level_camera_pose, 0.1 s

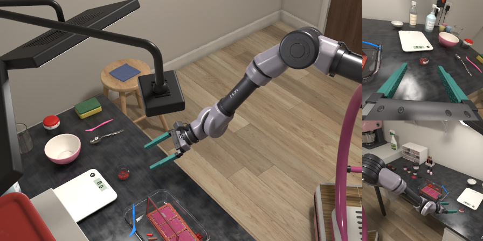R -151 1114 1042, -87 46 -17, -25 -12 96, 80. Camera 1199, -3 67 74, 100 4 0
R462779510413546483475488596080

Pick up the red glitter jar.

R460781510411542482480499598080
